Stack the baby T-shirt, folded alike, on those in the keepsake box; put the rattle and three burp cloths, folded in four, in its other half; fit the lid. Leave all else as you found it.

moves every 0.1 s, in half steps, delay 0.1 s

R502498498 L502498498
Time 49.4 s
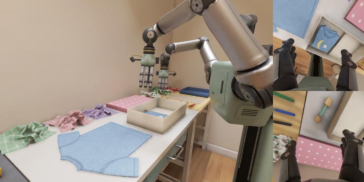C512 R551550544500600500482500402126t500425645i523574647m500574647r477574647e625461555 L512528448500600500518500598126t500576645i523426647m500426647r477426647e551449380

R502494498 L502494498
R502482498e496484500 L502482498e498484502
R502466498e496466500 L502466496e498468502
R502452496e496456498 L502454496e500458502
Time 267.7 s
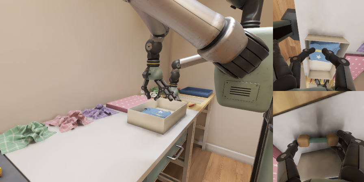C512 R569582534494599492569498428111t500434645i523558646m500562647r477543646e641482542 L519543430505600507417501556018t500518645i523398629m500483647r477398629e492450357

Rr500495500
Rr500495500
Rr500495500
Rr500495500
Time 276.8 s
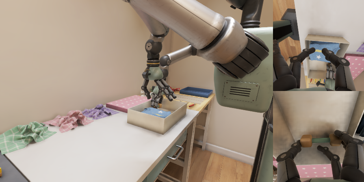C512 R538577510491599506443500418105t500445645i523551647m500568645r477501645e603473535 L519543430505600507417501556018t500518645i523398629m500483647r477398629e492450357

R502510498
hold
hold
hold
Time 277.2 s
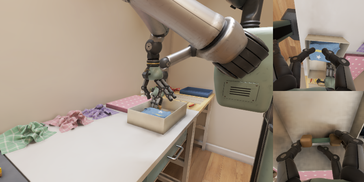C512 R538580510491599506443500418105t500445645i523551647m500568645r477501645e603475535 L519543430505600507417501556018t500518645i523398629m500483647r477398629e492450357

R500500498
hold
R502500498
R502502498
hold
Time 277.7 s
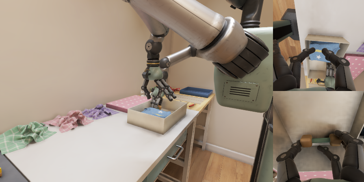C512 R538580510491599506443500418105t500445645i523551647m500568645r477501645e602475535 L519543430505600507417501556018t500518645i523398629m500483647r477398629e492450357

R500504498
R500504498
R500504498
R502504498
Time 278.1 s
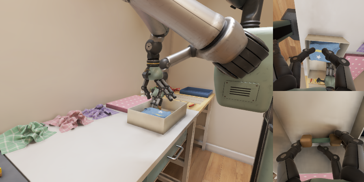C512 R537581510491599506443500418105t500445645i523552647m500567645r477501645e602476535 L519543430505600507417501556018t500518645i523398629m500483647r477398629e492450357

R502498498
hold
hold
hold
hold
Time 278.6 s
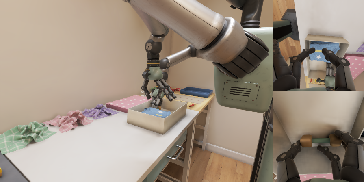C512 R537581510491599506443500418105t500445645i523552647m500568645r477501645e602476535 L519543430505600507417501556018t500518645i523398629m500483647r477398629e492450357

hold
Rt500510501m500484503
Rt500504501m500494502
Rt500499500m500501500
Ri500501500r500501500
Rt500499500i500502500r500502500
Rt500499500m500500501
Rt500498500i500503500m500502500r500503500
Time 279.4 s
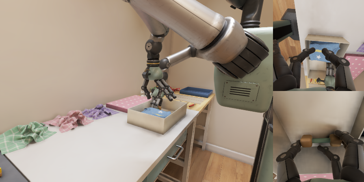C512 R537581510491599506443500418109t500443645i523552647m500570645r477502645e602476535 L519543430505600507417501556018t500518645i523398629m500483647r477398629e492450357

Rt500495500i500507500m500505501r500508501
Rt500494500i500510500m500505501r500516502
Rt500493500i500512500m500502501r500519502
Rt500491500i500512499r500520501
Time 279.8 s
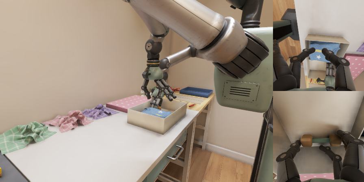C512 R537581510491599506443500418118t500439645i523559647m500575646r477510645e602476535 L519543430505600507417501556018t500518645i523398629m500483647r477398629e492450357

Rt500491500i500510500r500522501
Rt500490500i500506499r500525500
Rt500495501r500526500
Rt500495500i500501500r500522500
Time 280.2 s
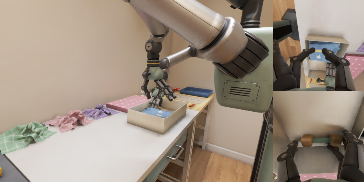C512 R537581510491599506443500418126t500429645i523573647m500575646r477536647e602476535 L519543430505600507417501556018t500518645i523398629m500483647r477398629e492450357

Rr500517499
Rt500499499r500514499
Rt500502499r500512499
Rt500502500r500510500
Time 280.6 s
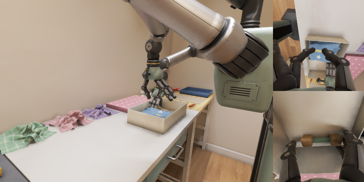C512 R537581510491599506443500418126t500425645i523574647m500575646r477563647e602476535 L519543430505600507417501556018t500518645i523398629m500483647r477398629e492450357

Rr500507500
hold
Ri500499500
hold
Ri500498500
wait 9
Rm500499501
Rm500498501
Rm500497500
hold
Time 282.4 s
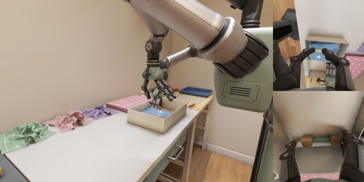C512 R537581510491599506443500418126t500427645i523572647m500573647r477572647e602476535 L519543430505600507417501556018t500518645i523398629m500483647r477398629e492450357

hold
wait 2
R500490496
R499480494
R499464494
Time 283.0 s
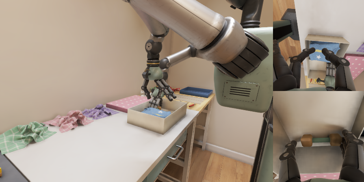C512 R537580510491599506443500418126t500427645i523572647m500572646r477572647e602475535 L519543430505600507417501556018t500518645i523398629m500483647r477398629e492450357

R503452494
R504440496
R504432498
R502434498500494498500
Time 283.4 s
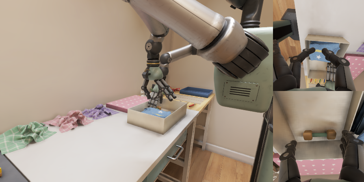C512 R537571509491599506443500418126t500427645i523572647m500572646r477572647e604471535 L519543430505600507417501556018t500518645i523398629m500483647r477398629e492450357

R500444496498486496500e505466490
R496452496498478496500
R492454495499472494500
R488456495499470494500e484464480
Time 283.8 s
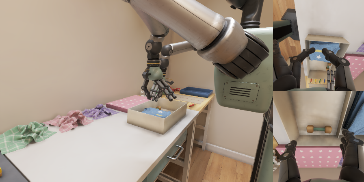C512 R537558508492600504452500412126t500427645i523572647m500572646r477572647e607464533 L519543430505600507417501556018t500518645i523398629m500483647r477398629e492450357

R485460492499472494500e479454472
R479462492499470494500e475462471
R477468490499470494500
R477476492499474494500
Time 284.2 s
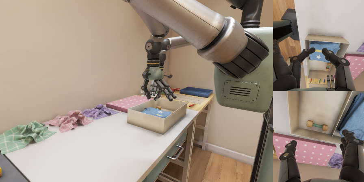C512 R533549507496600501474500404126t500427645i523572647m500572646r477572647e603455528 L519543430505600507417501556018t500518645i523398629m500483647r477398629e492450357

R479482492498478496500
R484488494500484498500
R490492495500488498500
R496496498
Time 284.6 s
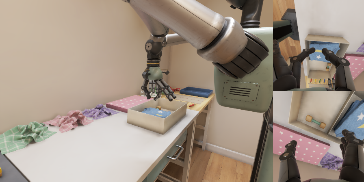C512 R529545505499600500490500400126t500427645i523572647m500572646r477572647e598453524 L519543430505600507417501556018t500518645i523398629m500483647r477398629e492450357

hold
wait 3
Ri500502499r500502499
Rt500499500i500510496m500501500r500510496
Ri500514493m500502500r500519491
